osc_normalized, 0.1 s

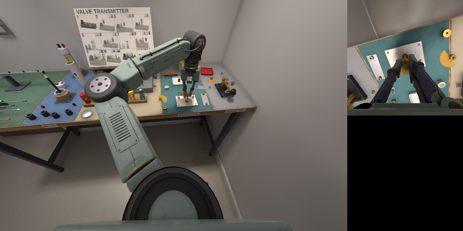R 734 -85 77, 0 0 -100, 17 99 0, 18. Base. Camera 233 -1 482, 64 -1 -76, -1 -100 0

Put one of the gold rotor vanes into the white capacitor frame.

[0.000, 0.000, -0.020, 0.000, 0.000, 0.000, 1.00, 0.000, 0.000, 0.000]
